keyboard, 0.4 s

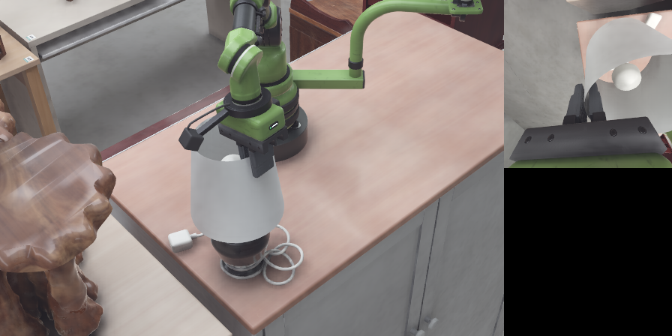R -29 703 815, 9 99 -8, -70 12 70, 8. Camera 978, -4 66 75, 100 5 0

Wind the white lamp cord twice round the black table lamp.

> r1 z16
